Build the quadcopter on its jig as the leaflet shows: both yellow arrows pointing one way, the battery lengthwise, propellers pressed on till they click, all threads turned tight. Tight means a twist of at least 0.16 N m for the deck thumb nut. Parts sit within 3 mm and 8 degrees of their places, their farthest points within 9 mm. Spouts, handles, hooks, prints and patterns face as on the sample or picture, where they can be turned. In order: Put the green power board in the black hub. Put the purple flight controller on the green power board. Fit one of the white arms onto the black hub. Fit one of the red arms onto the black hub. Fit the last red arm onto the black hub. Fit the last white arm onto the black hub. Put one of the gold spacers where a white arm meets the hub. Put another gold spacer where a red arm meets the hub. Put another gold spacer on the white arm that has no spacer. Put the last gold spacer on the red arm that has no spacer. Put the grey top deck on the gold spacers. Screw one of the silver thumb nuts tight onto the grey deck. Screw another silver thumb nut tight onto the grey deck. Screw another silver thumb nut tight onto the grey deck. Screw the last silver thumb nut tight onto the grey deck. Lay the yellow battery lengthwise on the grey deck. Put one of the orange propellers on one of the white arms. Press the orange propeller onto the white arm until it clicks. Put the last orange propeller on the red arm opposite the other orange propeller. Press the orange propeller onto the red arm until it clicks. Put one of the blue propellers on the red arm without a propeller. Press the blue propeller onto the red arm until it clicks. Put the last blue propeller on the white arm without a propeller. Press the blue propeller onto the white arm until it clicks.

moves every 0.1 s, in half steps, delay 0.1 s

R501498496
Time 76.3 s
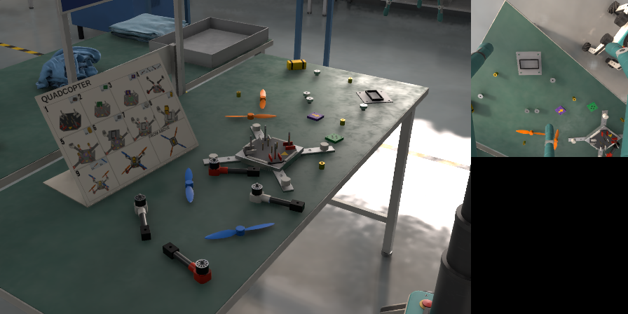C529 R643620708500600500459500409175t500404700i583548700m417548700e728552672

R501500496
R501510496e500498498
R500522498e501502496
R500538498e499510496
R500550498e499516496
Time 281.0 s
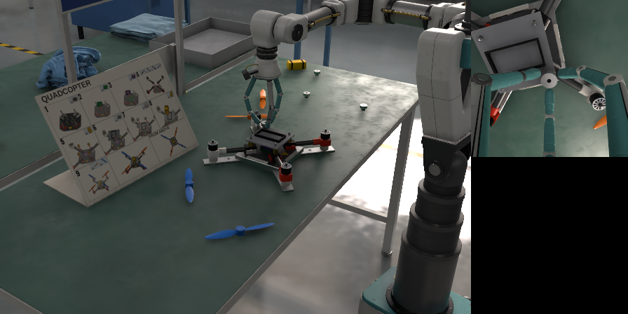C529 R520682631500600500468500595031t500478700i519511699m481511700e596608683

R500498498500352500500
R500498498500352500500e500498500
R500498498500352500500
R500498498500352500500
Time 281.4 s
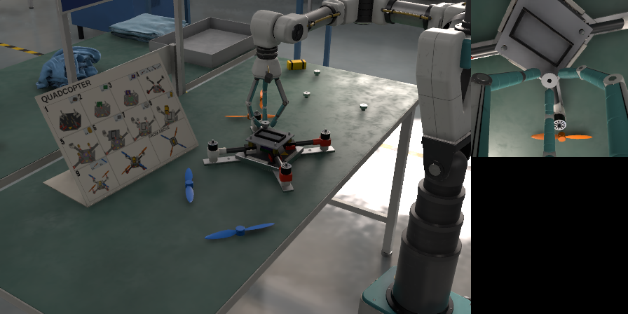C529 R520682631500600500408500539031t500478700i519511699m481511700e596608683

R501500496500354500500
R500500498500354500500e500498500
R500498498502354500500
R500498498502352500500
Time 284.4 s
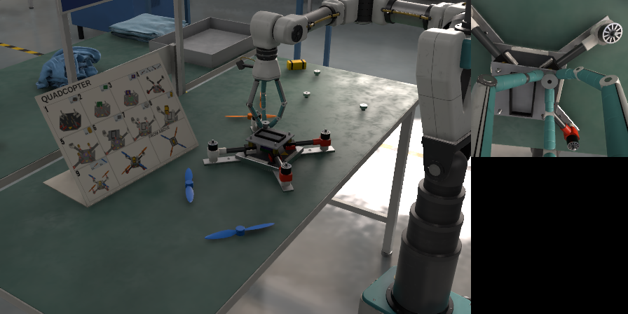C529 R520682631500600500584500554021t500484700i515509700m485509700e596608683

R500500498502618500500t500513495i483491493m516490493
R500498498500624500500t500515494i482490492m518489492
R500498498500628500500
R500498498500624500500t500514495m516488493e502500500
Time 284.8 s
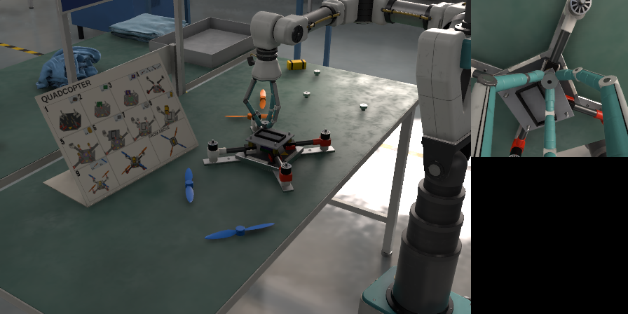C529 R520683631500600500600500497018t500485699i514508700m487509700e596608683

R500498498500608500500i483490493
R500498498500586500500
R500498498500554500500
hold
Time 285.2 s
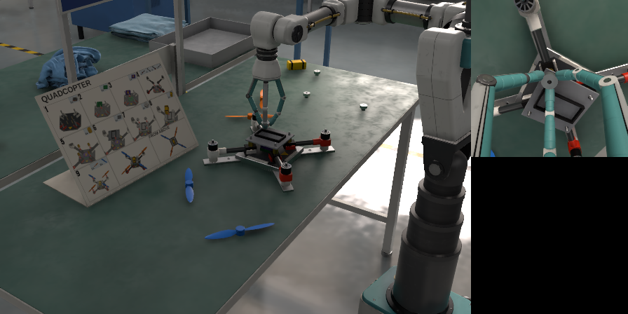C529 R520683631500600500578500438018t500485699i513508699m487508699e596608683

hold
hold
hold
R501496496502520500500
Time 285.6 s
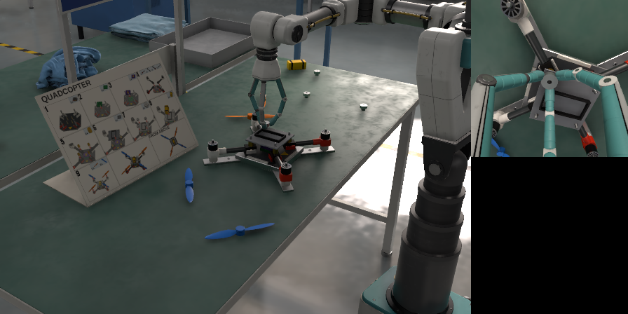C529 R520683631500600500570500429018t500485699i513509699m487508700e596608683

R501496496502544500500
R501498496500578500500
R500498498500602500500e500498500
R500498498500620500500
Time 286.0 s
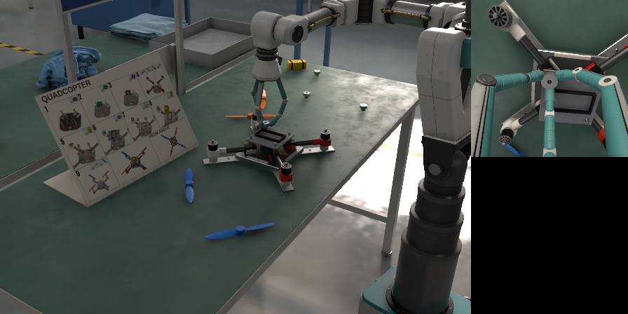C529 R520683631500600500548500412018t500485699i513508699m487508699e596609683

R500496498500626500500i484489493m516487492
R500498498500628500500
R500496498500626500500e498500500
R500496498500608500500
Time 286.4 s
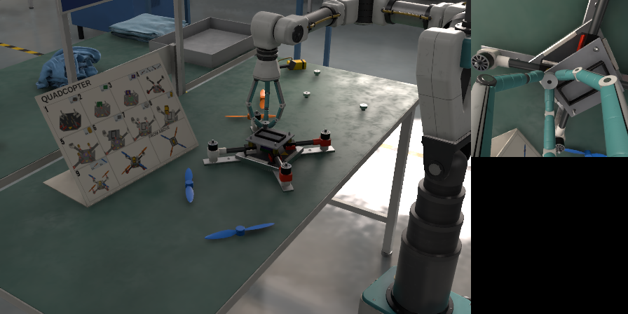C529 R520683631500600500479500402018t500485699i514508699m487508699e596609683

R500496498500586500500
R500496498500554500500
hold
hold
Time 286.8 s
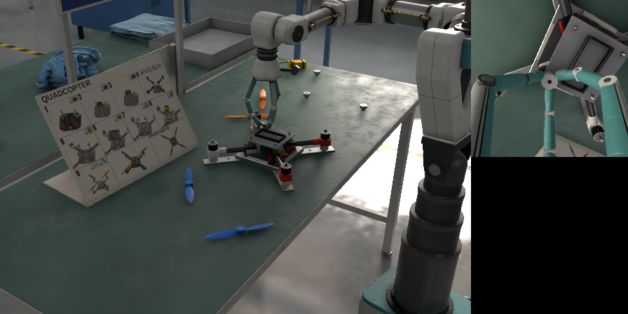C529 R520683631500600500438500422018t500485699i514508699m487508699e596609683

hold
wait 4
Rt500513496m515486493
hold
hold
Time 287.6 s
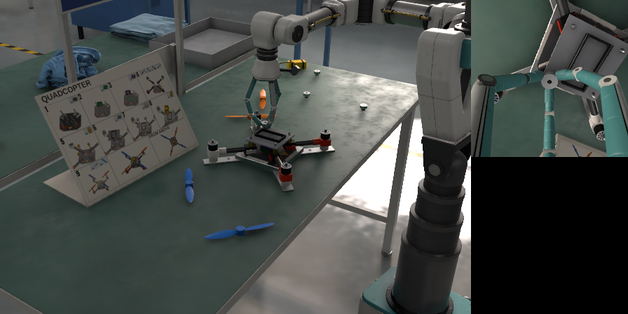C529 R520683631500600500436500423018t500485699i514508699m487508699e596609683

R500496498502520500500
R500496498500544500500
R500496498500578500500
R500496498500604500500e500498500
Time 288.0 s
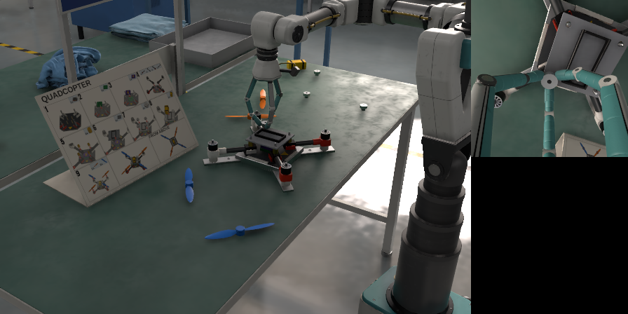C529 R520683631500600500426500433018t500485699i514508699m486507699e596609683

R500496498500620500500
R500496498500626500500
R500496498500628500500
R500496498500626500500e498500498
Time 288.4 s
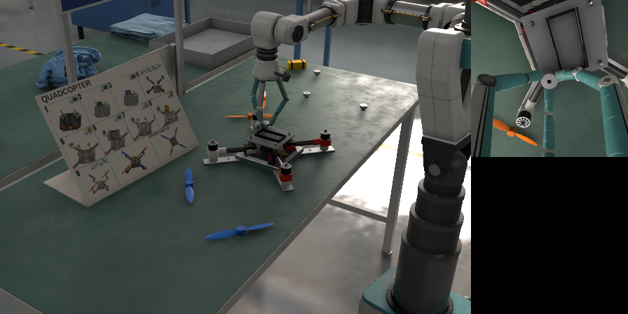C529 R520683631500600500400500493018t500484699i514508699m486507699e596609683

R500496498500608500500
R500496498500586500500
R502496498500554500500
hold
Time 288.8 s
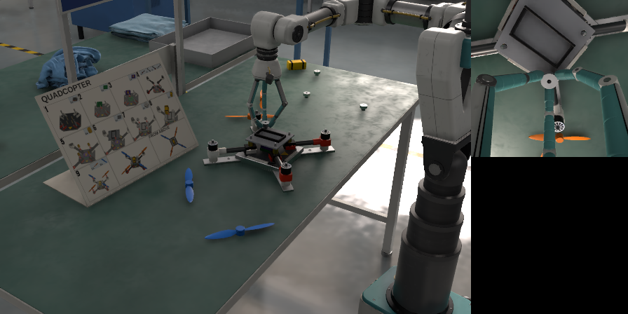C529 R520683631500600500413500550018t500484699i514507699m487507699e596609683

hold
R500496498
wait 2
R500496498500520500500
R500496498500544500500
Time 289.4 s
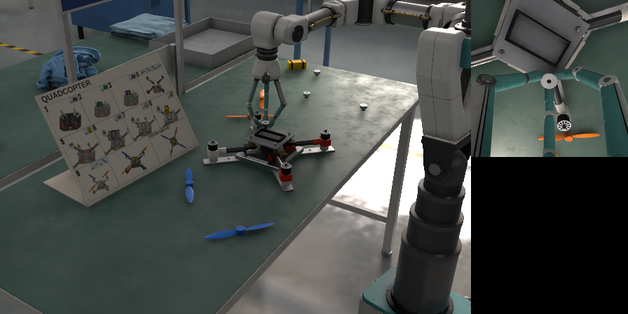C529 R520683632500600500417500556018t500484699i514507699m487507699e596609683

R500496498500578500500
R500496498500604500500e498498500
R500496498500620500500m514486493
R501496496500626500500
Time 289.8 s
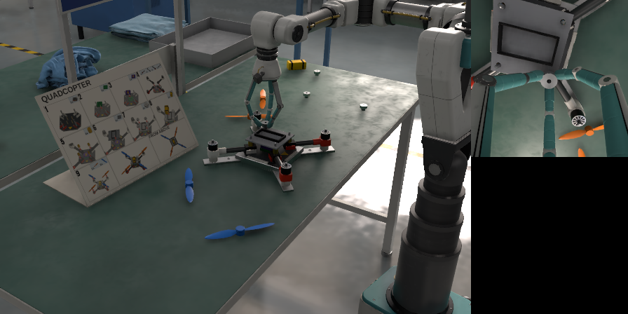C529 R520683632500600500442500582018t500484699i514507699m487507699e596610683

R501496496500628500500
R501496496500626500500e496500497
R500496498500610500500
R498496498500586500500t500515495i483492494m513485493
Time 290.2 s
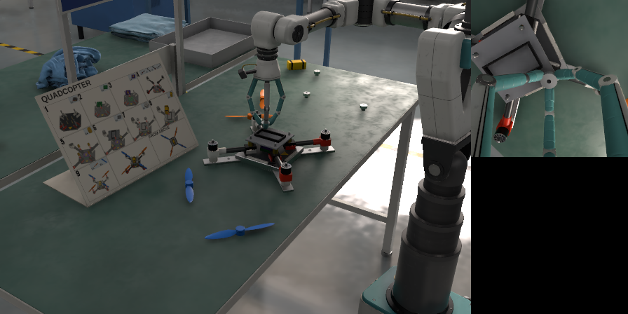C529 R520683632500600500510500599018t500484699i514506699m487508699e596610683

R498496498500554500500
Ri483494494m512483493
hold
hold
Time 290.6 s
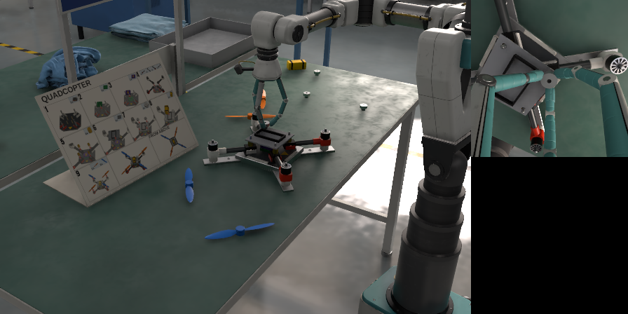C529 R520683631500600499547501588019t500484699i515505699m487508699e596610683

Ri481495494
Ri480494493m514490494
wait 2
Rm515491494
hold
Rt500508497i489496496m508495497
R500496500502498500500t500501500i499500500m501499500
R500494500502486500500t500499500i501500500m499500500
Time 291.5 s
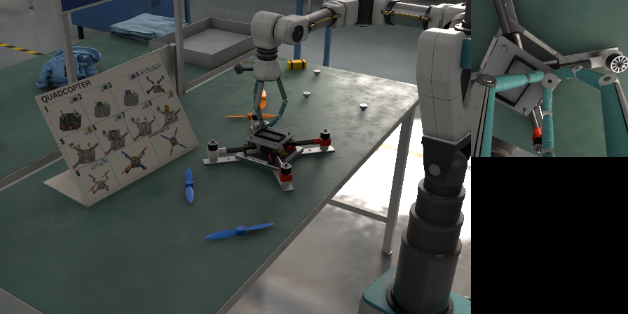C529 R520683631500600499548501588019t500485699i516506700m486504699e596610683

R500492500502464500500t500498500i501501500m499500500
R500492498500434500500t500499500i501501500m499500500
R500494498500400500500t500498500i502502500m499501500e500494500
R500496498500374500500t500496500i503503500m497504500
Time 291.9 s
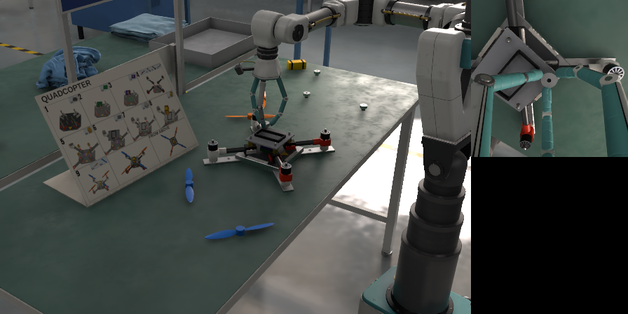C529 R520682632500600500527500596024t500482700i517507700m483504699e596610683

R500498498500360500500m497506500
R501498496500354498500i501502500m498505500
R501500496500352498500e498498498
R499498496500352500500
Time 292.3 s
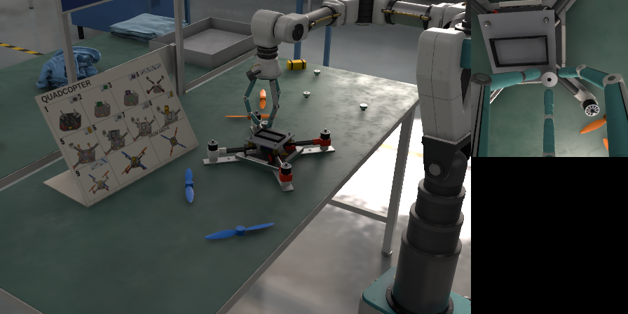C529 R520681632500600500451500587032t500478700i520510700m480510699e596609683

R498498498500352500500
R500498498500354500500
R500498498500354500500e500498500
R501498496500352500500
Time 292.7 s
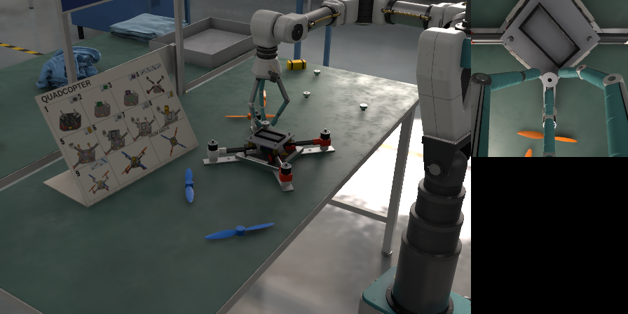C529 R520682632500600500402500521032t500478700i520511700m480511699e596609683

R501498496500352500500
R501500496500352500500
R500500498500352500500e498498500
R500498498500352500500
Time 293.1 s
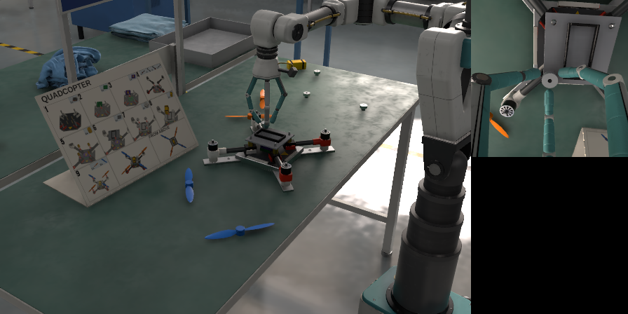C529 R520682631500600500419500441032t500478700i520511700m480511699e596609683

R500496498500352500500
R500498498500354500500
R500498498500354500500e500498500
R498498498500354500500
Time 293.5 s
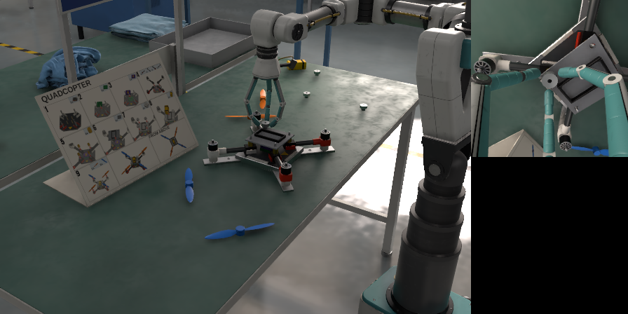C529 R520681632500600500490500401032t500478700i520511700m480511699e596609683

R499498496500352500500
R501498496500352500500e500498500
R501500496500352500500
R500498498500352502500
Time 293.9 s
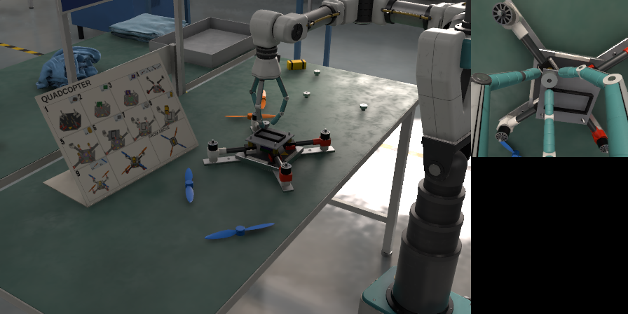C529 R520681631501600500567499426032t500478700i520511700m480511699e596608683

R500498498500352502500e500498500
R500498498500354500500
R500498498502354500500
R501500496500364500500
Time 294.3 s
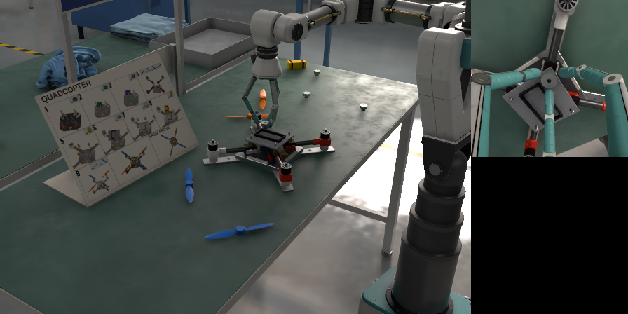C529 R520681632500600500600500501032t500478700i520511700m480511699e596608683

R501502496500384500500
R500504498500416500500
R500502498500452500500
Re500496500
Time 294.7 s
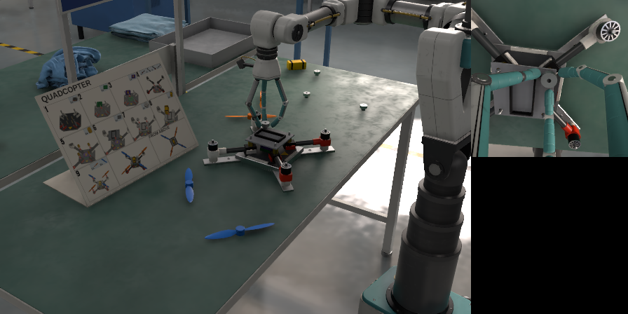C529 R520682632500600500581500559032t500478700i520511700m480511699e596609683

hold
hold
hold
hold
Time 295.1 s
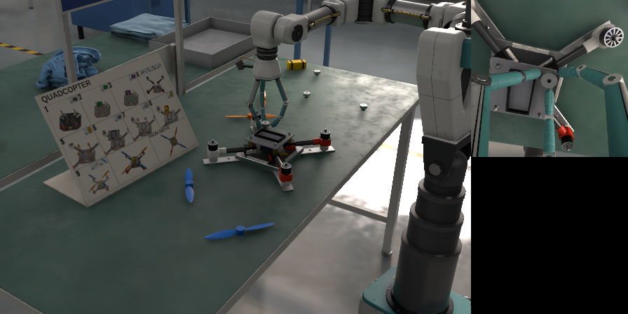C529 R520682632500600500577500563032t500478700i520511700m480511699e596608683

hold
hold
R499500496
hold
hold
R500500498
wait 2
R500498498500502500500t500505500i495498500m504498500
R500498498500506500500
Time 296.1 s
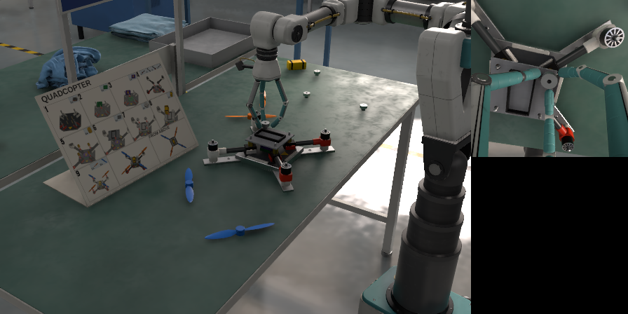C529 R520683632500600500577500563032t500478700i520511700m480511699e596608683

R501498496500522500500t500505500i495497500m504498500
R501498496500544500500t500505500i495497500m504498500
R501498496502576500500t500501500i499499499m504498500
R500498498502602500500t500502500i497499499m501500500
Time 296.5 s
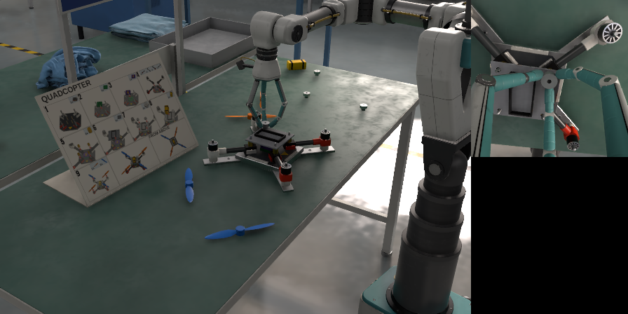C529 R520682631500600500584500555022t500483700i515508700m485509700e596608683

R500498498502618500500t500507497i490496496m506495497e500500500
R498498498500626500500t500512496i485493495m510491495
R500498500500628500500t500512496m511491495
R500498498500626500500i486496496m510489496e500500500
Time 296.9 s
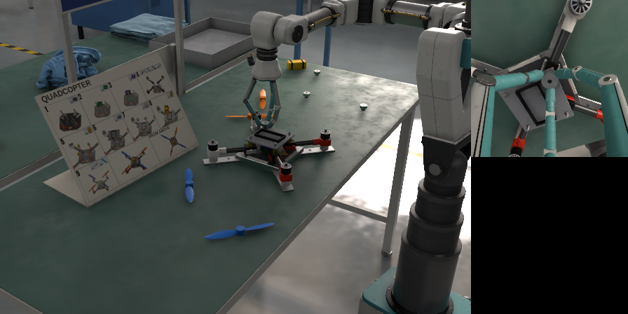C529 R520683631500600500600500496019t500484699i514506699m487510699e596609683

R500498498500608500500t500509497i485499496m509486495
R501498496500584500500t500510496i482501495m509482494
R500498498500552500500t500512496i479502494m509479494
Rt500513496i477502493m510478493
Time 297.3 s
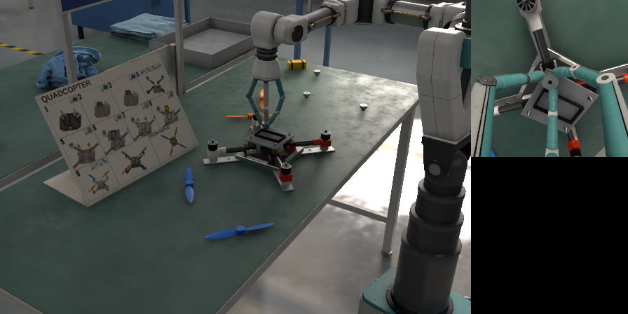C529 R520683632500600500578500438018t500486699i515502699m489513699e596609683

R499498496500510500500
R499498496m511479493
Ri478502494m511478493
hold
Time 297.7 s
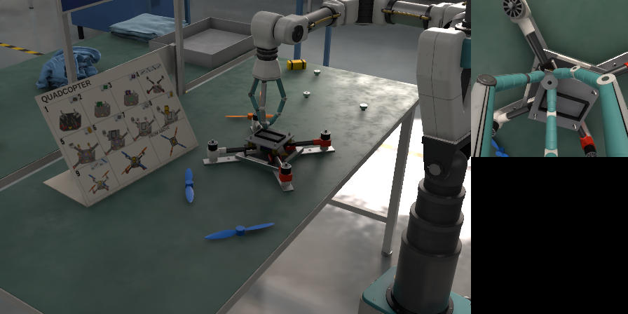C529 R520683632500600500571500429017t500486699i514504699m488511699e596609683

hold
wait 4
R499498496502544500500
R499498496502588500500
R499498496500624500500e498500500
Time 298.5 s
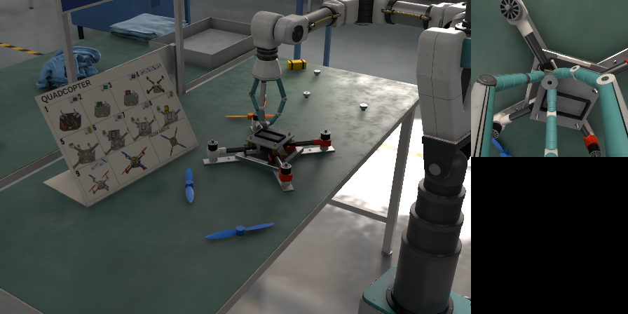C529 R520683632500600500563500422017t500486699i514504699m488512699e596609683

R499498496500628500500
R498498498500596500500
hold
R496496497500522500500t501513496i478507494m508475493
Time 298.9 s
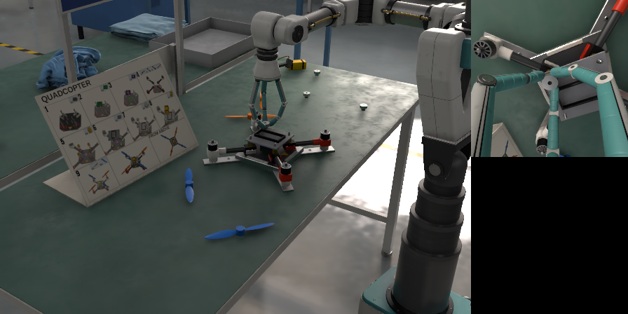C529 R520683632500600500505500400017t500486699i513499699m490515699e596609683

hold
hold
R496498497
hold
Rt500506498i491501498m506490497
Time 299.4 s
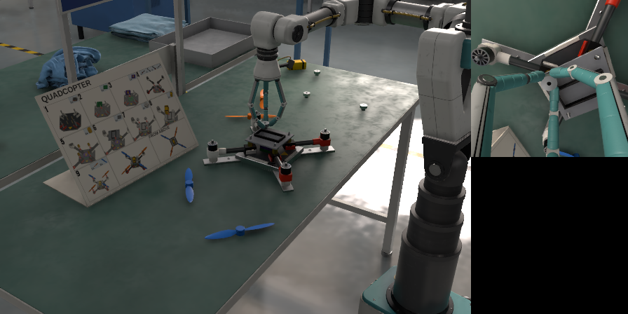C529 R520683631501600500500500400017t500486699i513500699m491515699e596609683

Rt500501500i500499500m500501500
R496496497500482500500t500499500i501501500m499500500
R497496495500452500500t500498500i501503500m497499500
R499498496500442500500t500498500i501503500m496499500
R499498496500456500500t500498500i501503500m497500500
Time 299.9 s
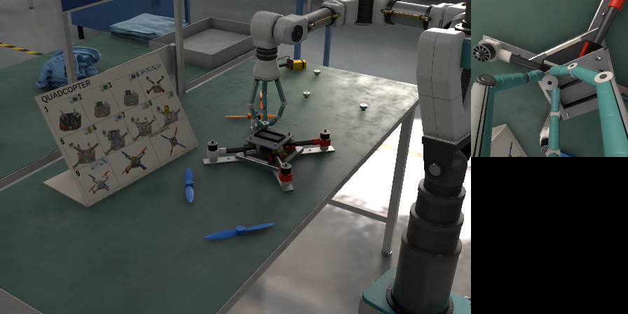C529 R520682632501600500509500400021t500484699i516499699m490517699e596609683

Rt500491500i507510500m491501500
R501498496t500491500i509513500m489500500
Rt500495500i506511500m488499501
Ri501504500m490498501
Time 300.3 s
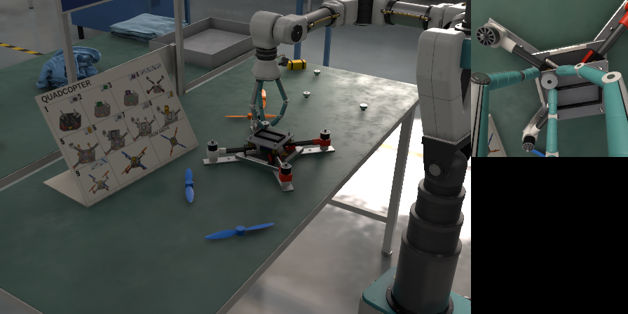C529 R520682631501600500528500404035t500475699i522509699m483515698e596609683

Rt500502500i497500500m497497501
Rt500504500i496498500m502498501
R500500498502500500500t500504500i496498500
Rt500504500i496498500m504498500
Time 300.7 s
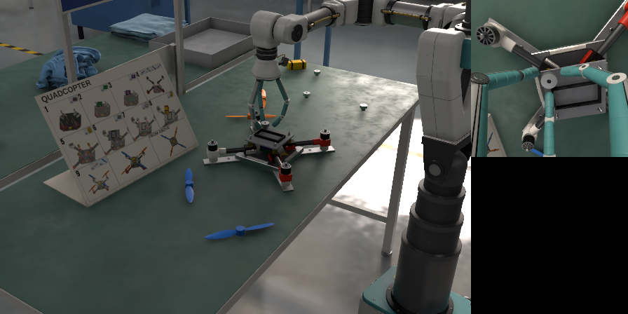C529 R520682631500600500528499404037t500476699i522512699m477513699e596609683

Rt500504500i496498500m504497500
Rt500504500i496498500m504497500
R500502498500500500500t500504500i496498500m504498500
Rt500500501i497498500m499500500
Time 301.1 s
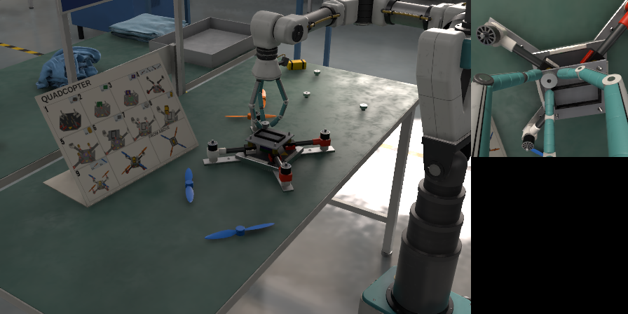C529 R520682631500600500528500404028t500482699i517510699m480512699e596609683

Rt500499500i497498500m498501500
Ri496498500
Rt500507498i494497498m506496499
R500500498t500516495i483490493m518490494
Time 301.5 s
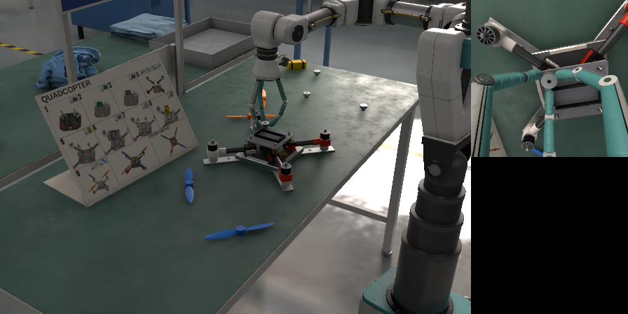C529 R520682631500600500528500404024t500482699i514508700m481511699e596609683

Rt500524491i473484486m528484488
Rt500517494i479487491m519490493
Ri480487491m517491494
R501498496500508500500
R501498496500518500500m518491493
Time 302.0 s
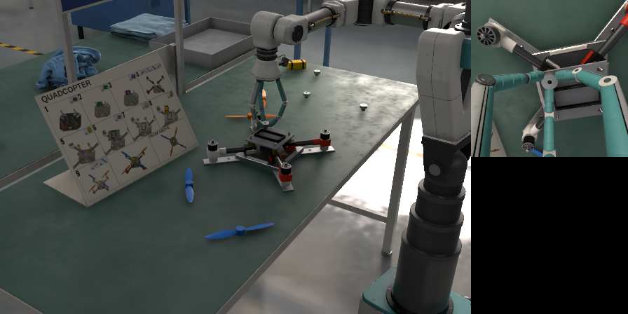C529 R520682631500600500528500404018t500485698i512508699m485508698e596609683

R501498496500534500500
R501498496500544500500e500496500
R499498496500552500500
R499498496500554500500
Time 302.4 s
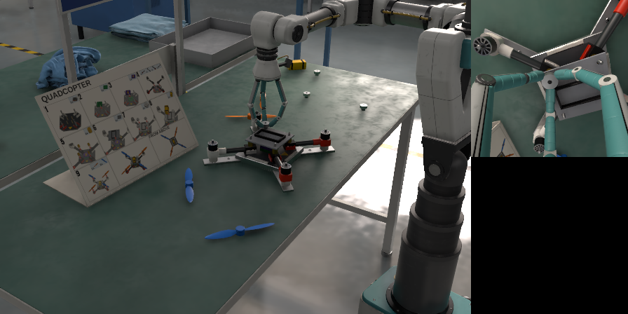C529 R520682631500600500509500400018t500485698i513506699m487510698e596610683

R499498496502554500500i477490491m516487493
R500498498502552500500t500517494i474492490m516485493
R500498498500546500500m514484493
R500498498500536500500t500519493i470493488m517480491
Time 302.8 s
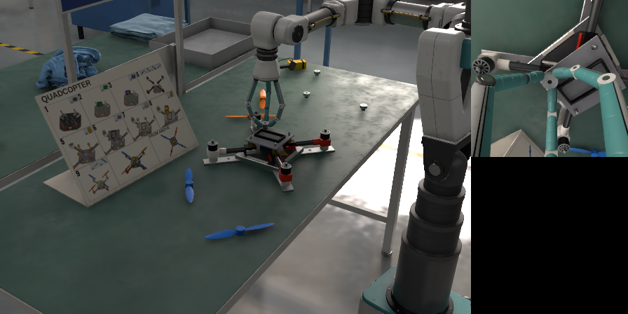C529 R520682631500600500479500402017t500486698i514503698m489512698e596609683

R498498498500524500500t501521492i467493486m519477489
Rt501522492i466494486m519475489
Ri465496486m518474488
Rt501522492i465497486m517473488
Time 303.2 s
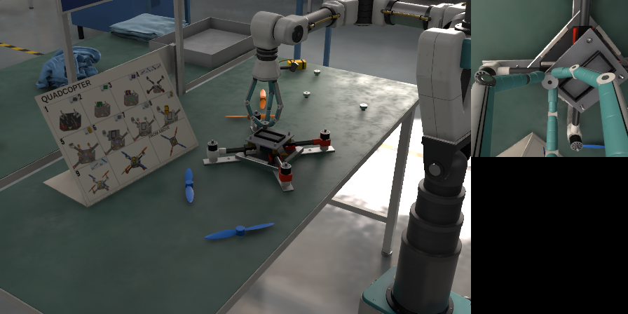C529 R520683631500600500466500406017t500486698i514502698m490513697e596609683

hold
Rt501521492i465499486m517471488
hold
Rt501521492i464501486m516470488
hold
Rt501521492i463502486m515468488
Rt501511496i483496494m511488495
Rt500501500i500499500m501500500
Rt500499500i501501500m499500500
Rt500499500i500502500m498500500
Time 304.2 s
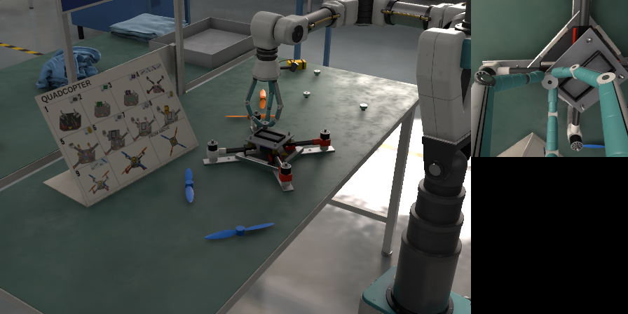C529 R520683631500600500466500406018t500485698i515501698m490514698e596609683

Rt500498500i500502500m497500500
Rt500498500i501503500m497501500
Rt500492500i506508500m492501501
Ri507511500m493500501
Rt500495501i504507501m494499501
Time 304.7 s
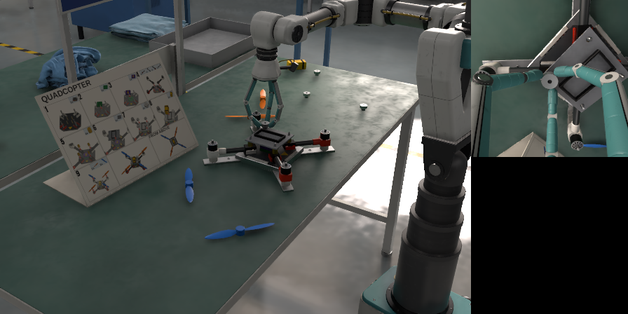C529 R520682631500600500466500406028t500480698i519506699m485514698e596609683

Rt500498501
Rm498499501
Ri499500500
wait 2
R501488496
R502478498
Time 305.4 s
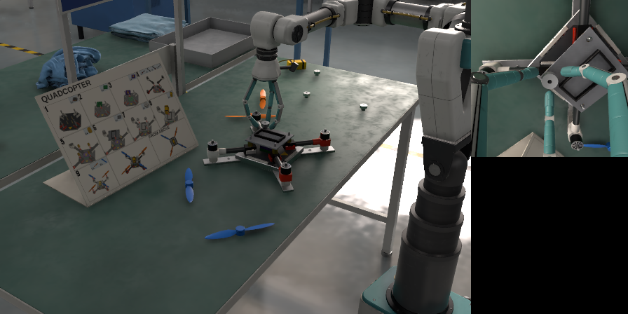C529 R520682631500600500466500406039t500475699i523513700m478513700e596609683

R504462503
R507454514500498500500
R519460545500496500500e531478529
R535476577500494500500e554484548
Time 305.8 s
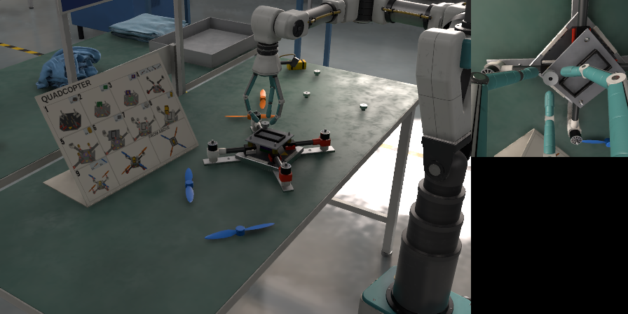C529 R520678632500600500466500406039t500475699i523513700m478513700e597607683

R550488612500492500500
R563496633500488500500
R566498644500488500500
R568498649500488498500
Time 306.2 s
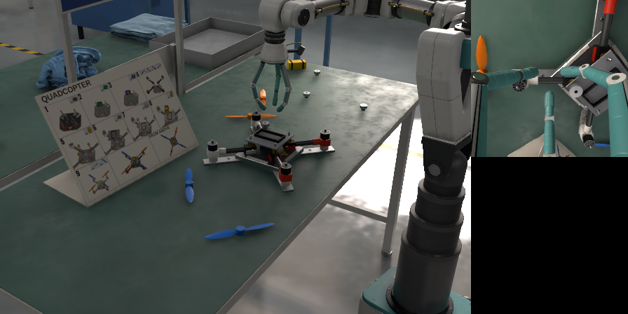C529 R527675648500600500470500405039t500475699i523513700m478513700e608605693

R568498649500488498500e601500553
R568498649500488498500e603498548
R568498649502488500500e598498540
R568498649502488500500e595502536
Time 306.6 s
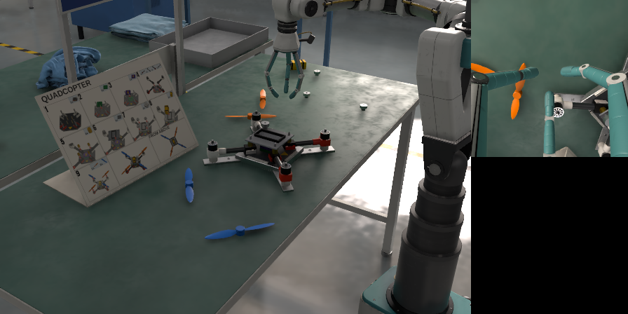C529 R538675673500600499477499403039t500475699i523513700m478513700e625606703

R568498649502488500500e590502529
R568498649500488498500e581502523
R568506649500486498500e574506517
R566520646502488500500e567512514
